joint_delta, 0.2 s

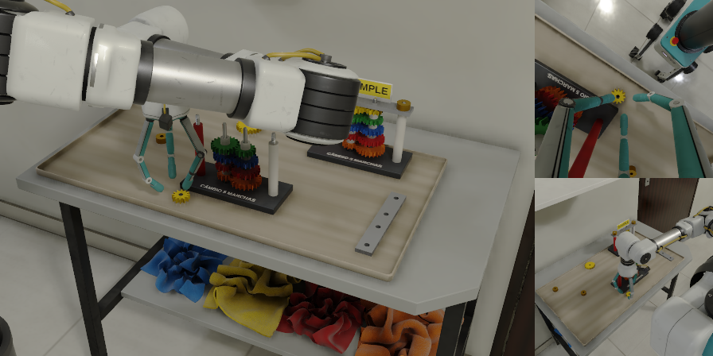R joints 73 50 -90 137 68 -89 -12, 416 -131 42, 0 0 -100, -16 99 0, 40, tips 0 -26 200, 23 13 199, -23 13 199. Torso joints 289. Base. Camera -379 -822 739, 71 43 -55, 52 -85 0

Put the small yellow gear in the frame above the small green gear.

R506519500507506505441501t500499500i499500500m500500500 B500500500
